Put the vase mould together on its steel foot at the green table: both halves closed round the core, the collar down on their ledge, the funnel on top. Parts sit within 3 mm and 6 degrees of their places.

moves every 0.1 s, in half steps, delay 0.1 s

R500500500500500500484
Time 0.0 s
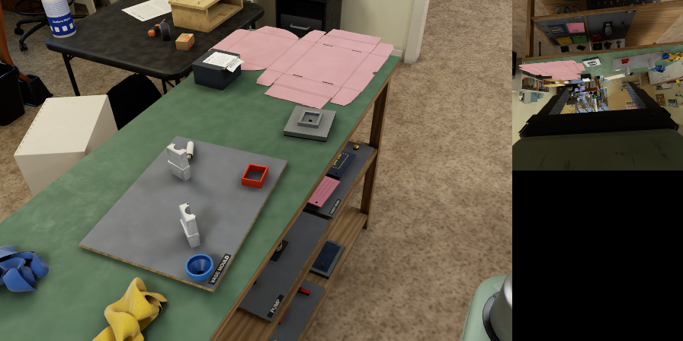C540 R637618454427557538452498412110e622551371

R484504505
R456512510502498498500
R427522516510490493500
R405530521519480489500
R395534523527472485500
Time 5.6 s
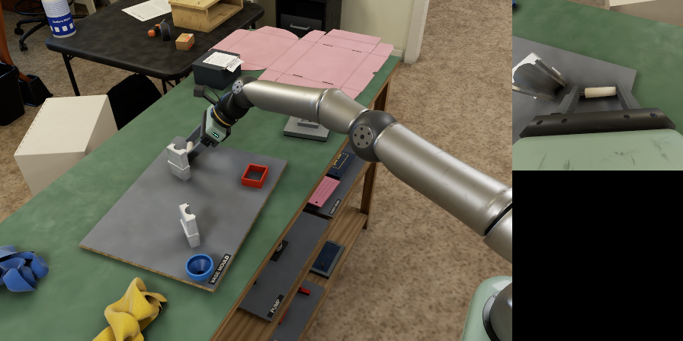C540 R446687495428569495496503600069e551635433

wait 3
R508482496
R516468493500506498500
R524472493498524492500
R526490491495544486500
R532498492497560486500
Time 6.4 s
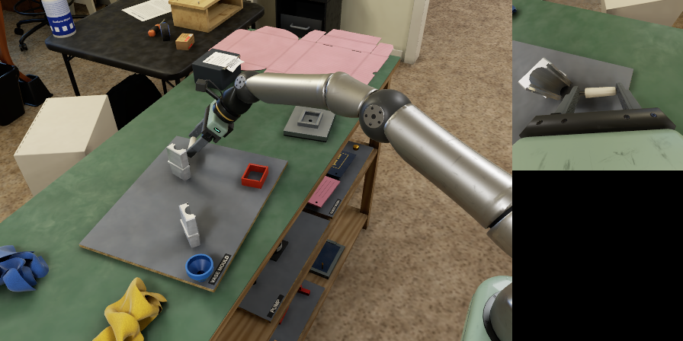C540 R448682494430571500504504600070e555621434

R536500492499566488500
R530500494499556490500
R522500497500544494500
R522504497502546498500
R526504495504554500500
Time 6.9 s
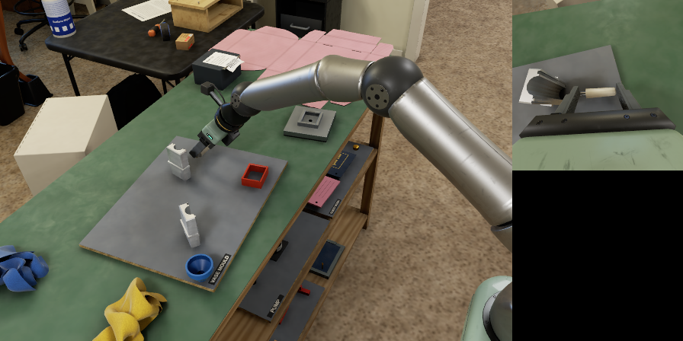C540 R457682492445577532554503584069e550599418

R530504492508562502500
R532506492510566503500
R530506490512560505500
R526510491512548505500e435550403
R516516491508530506500
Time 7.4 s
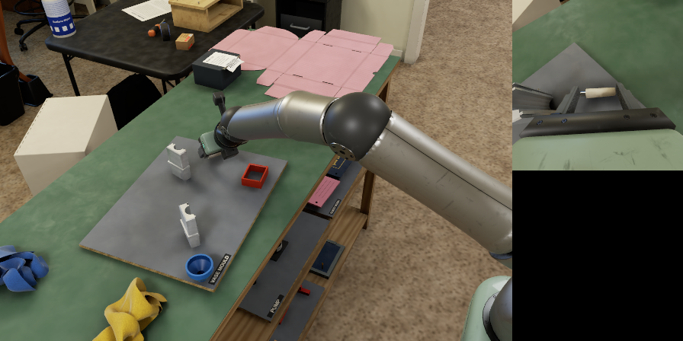C540 R465683490470573562591502542069e530600388

R508520494
R502516498
R502516498
R500514498498500498500
hold
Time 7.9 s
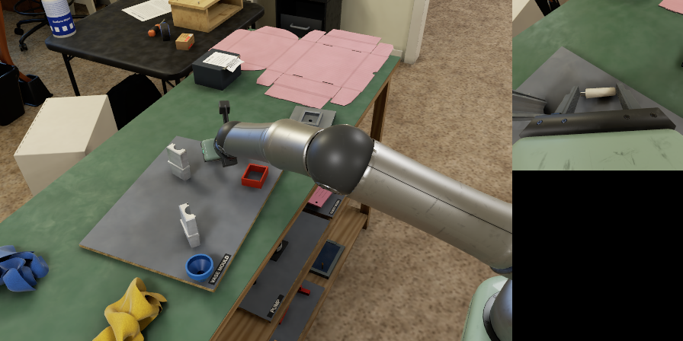C540 R468685489476568569595503530069e525605380

R500514498498500498521
hold
hold
hold
hold
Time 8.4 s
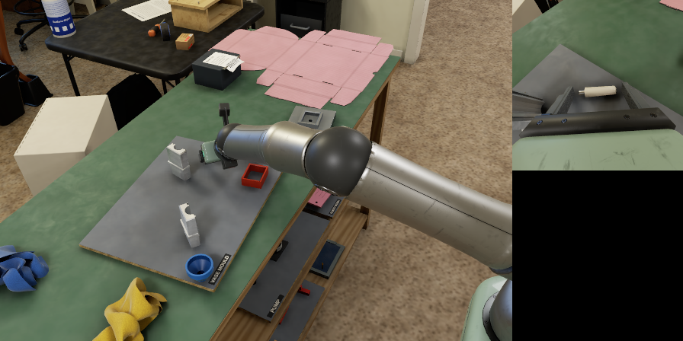C540 R468687489477569569595503530090e525606381

R504484498500500502500
R510462495500500504500
R510462495489506517500
R506478500474514533460
R508486504460522544460
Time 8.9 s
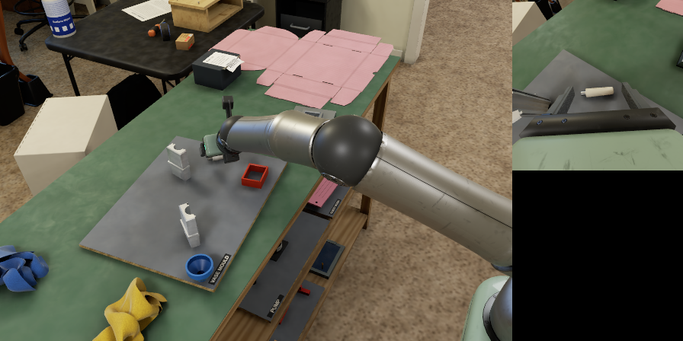C540 R469681488474570567596510528090e528599381

R506486500451528551460
R504486500445530551484
R504486502440532547500
R504488502446528539500
R502492500455522528500
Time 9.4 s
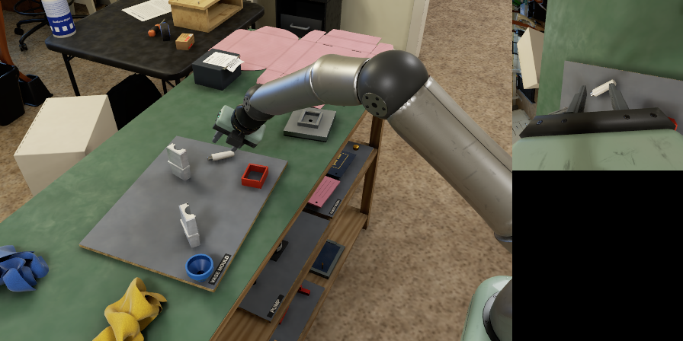C540 R471677489455579541583555486042e547587402

R502494502461518522500
R504494502463518520500
R508494504453522520500
R508492502439528523500
R508494506431530522500
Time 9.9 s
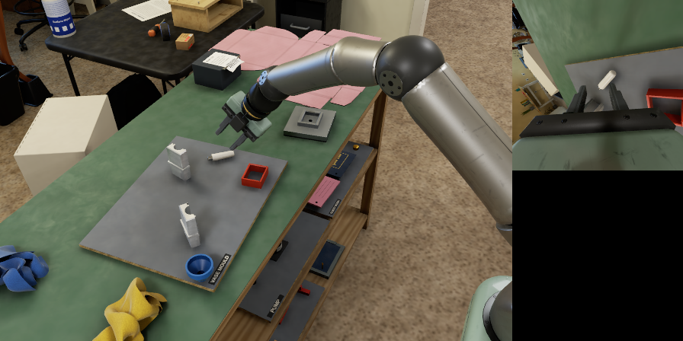C540 R472675489443580519562557447042e555588413

R508496506427530518500
R508502504429530512500
R506508500432526506500
R500516498450516503500
R498522498472510501500
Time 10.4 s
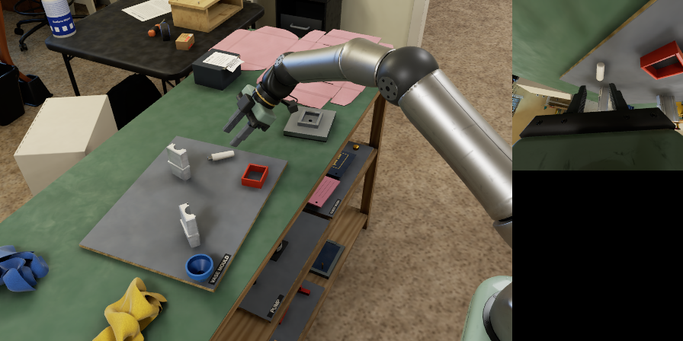C540 R474675490433573485534513407042e558601426

R498514498488504501500
R500506500
R500506500
hold
hold
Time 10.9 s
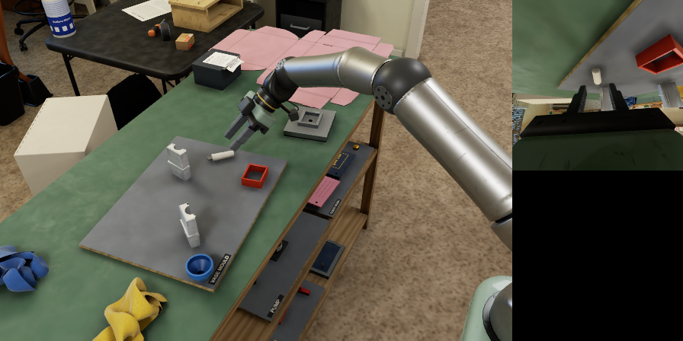C540 R474678490432570479530500405042e558606430

hold
R488522497498500500500
R478542495
R480540495
R488526497500502502486
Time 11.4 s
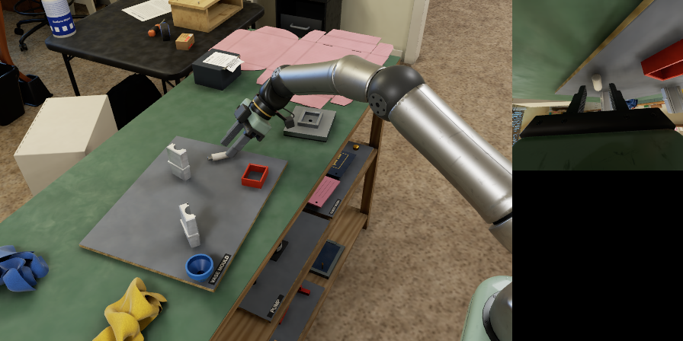C540 R471684489432570478530499405042e557610431

R492514498
R496508498
hold
R500500500
R500500500500500500472
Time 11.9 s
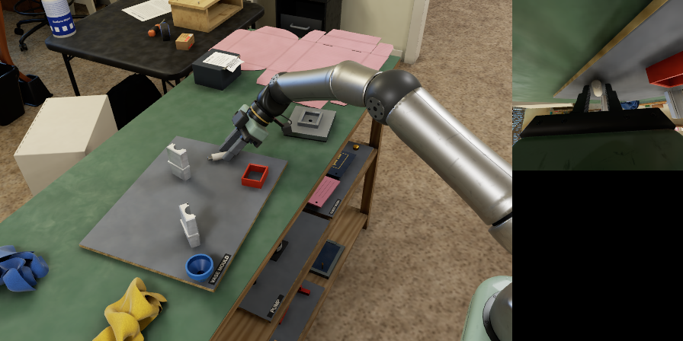C540 R470687488431569478529500404028e556612431

hold
hold
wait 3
R510484505
R523466513504500500500
R543464526526494495500
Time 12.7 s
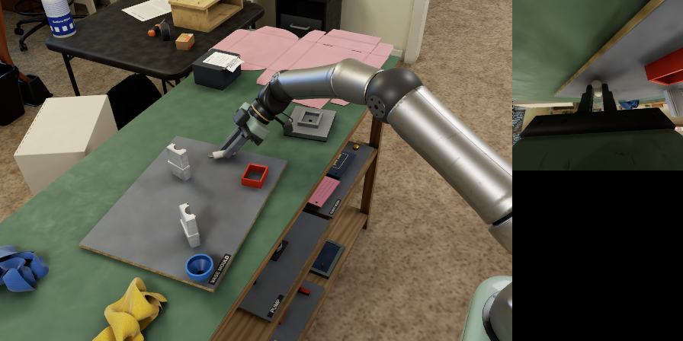C540 R471684489431569479529500404016e556611431

R560472537547486488500
R566478543561482481500
R564484545567478474500
R564486543566474468500
R566488543564474465500
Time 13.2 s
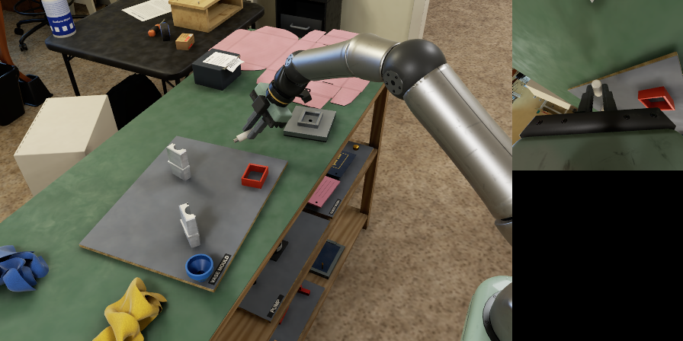C540 R488678500444583508548539421016e560595424

R568486542560474461500e484464455
R568486544558474457500e478474455
R568486542554472451500
R568486542549472447500
R568486542547474443500
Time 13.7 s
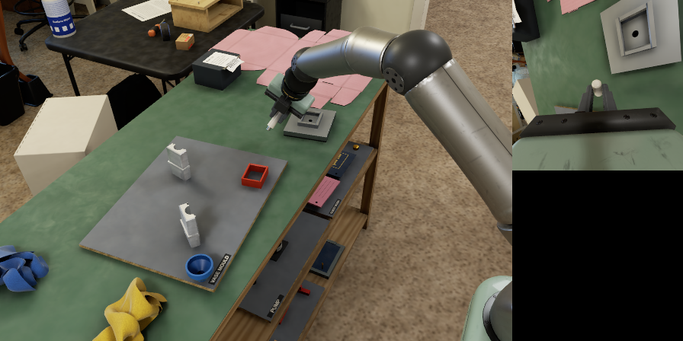C540 R507674512472586544582545464016e556586412

R570486542543476442500
R570488542537480440500
R568494541531484444500
R550504529520490465500
R531512518507496486500
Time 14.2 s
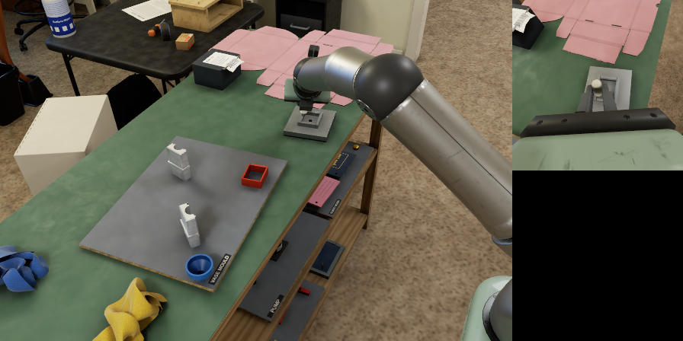C540 R526671523502572569600504493016e545590403

R516512509
R506506504
hold
hold
hold
R500512498502500500500
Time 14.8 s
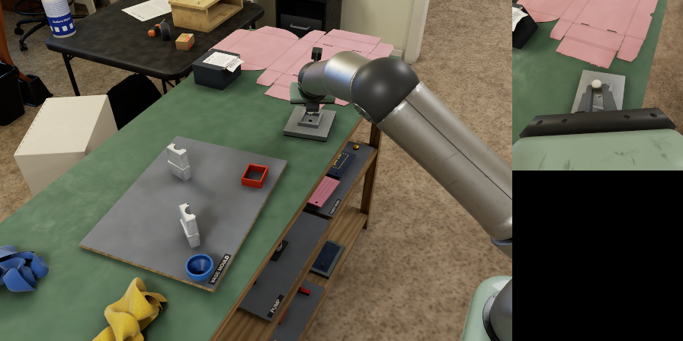C540 R529673525504571570600501493016e544592404

R500524498504500500500
R500526500
R500522500
R500514500
hold
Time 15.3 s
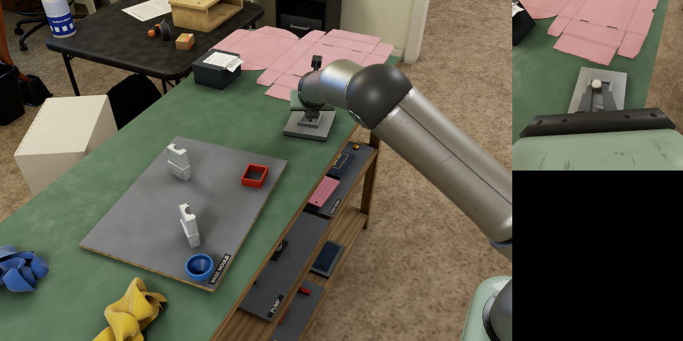C540 R529678525504570571600501493016e542595404

hold
hold
R500506500
R500512500
R500510500
R500504500500500500518
